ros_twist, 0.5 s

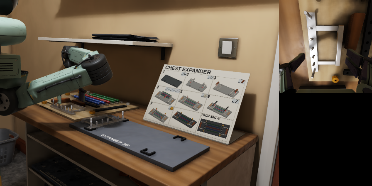R 548 74 55, 0 0 -100, 100 -5 0, 114. Base. Camera -177 -998 354, 75 64 -19, 66 -75 5

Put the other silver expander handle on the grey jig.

twist: {linear: {x: 0.000, y: 0.026, z: 0.001}, angular: {x: 0.01, y: -0.01, z: 0.00}}
gripper: {position: 0.114}
cmd_vel: {linear: {x: 0.000, y: 0.000}, angular: {z: 0.000}}
